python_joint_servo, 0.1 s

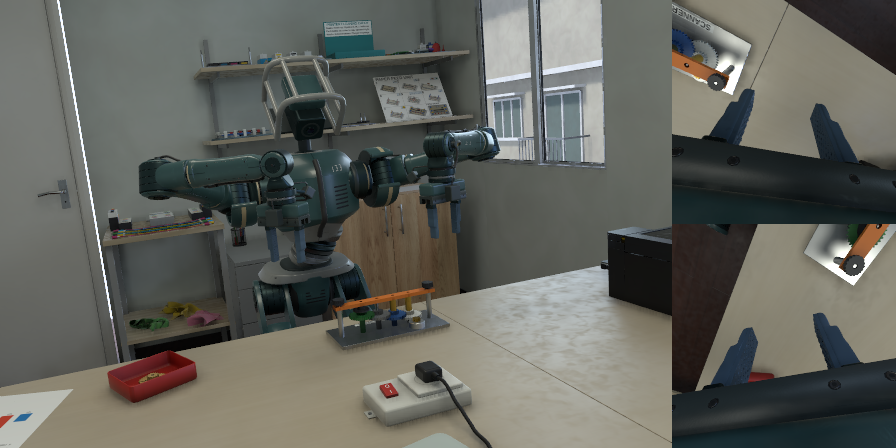R joints 111 43 -99 103 -73 92 107, 444 -178 948, -1 0 -100, 74 68 0, 60. L joints 111 50 -99 105 105 -93 -110, 442 219 947, 0 0 -100, -26 96 0, 60. Torso joints 282. Base. Camera 1726 -459 1233, -94 29 -17, 31 94 -10
right.servo_j([1.944, 0.749, -1.736, 1.800, -1.280, 1.601, 1.862])
right.gripper.move(0.060)
left.servo_j([1.938, 0.865, -1.728, 1.831, 1.828, -1.630, -1.918])
left.gripper.move(0.060)
torso.move(0.282)
base.move(0.000, 0.000, 0.000)

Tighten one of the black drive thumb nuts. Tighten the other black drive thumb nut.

finish()
